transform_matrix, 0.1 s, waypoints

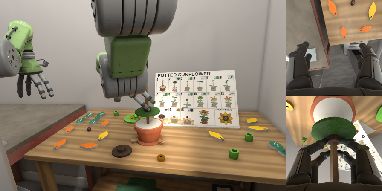R 515 -34 167, 42 -49 -76, 77 64 1, 28, tips 18 -23 147, 18 22 146, -18 12 144, -18 -12 144. L 324 419 247, 0 0 -100, 0 -100 0, 126, tips 18 74 147, 18 -74 147, -18 -74 147, -18 74 147. Base. Camera -149 -307 402, 88 40 -26, 39 -92 -7
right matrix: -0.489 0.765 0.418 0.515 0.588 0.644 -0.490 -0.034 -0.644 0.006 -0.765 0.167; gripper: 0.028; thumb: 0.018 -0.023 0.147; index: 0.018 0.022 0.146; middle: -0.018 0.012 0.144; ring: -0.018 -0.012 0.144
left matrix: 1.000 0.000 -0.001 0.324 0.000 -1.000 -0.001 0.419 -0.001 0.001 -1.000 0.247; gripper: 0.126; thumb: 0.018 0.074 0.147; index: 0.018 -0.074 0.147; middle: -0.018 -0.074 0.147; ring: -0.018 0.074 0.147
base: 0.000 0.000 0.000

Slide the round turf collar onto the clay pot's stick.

right matrix: -0.491 0.762 0.422 0.516 0.589 0.648 -0.483 -0.034 -0.641 0.011 -0.767 0.113; gripper: 0.013; thumb: 0.018 -0.015 0.145; index: 0.017 0.011 0.143; middle: -0.018 0.011 0.144; ring: -0.018 -0.011 0.144
left matrix: 1.000 0.000 -0.002 0.324 0.000 -1.000 -0.001 0.418 -0.002 0.001 -1.000 0.247
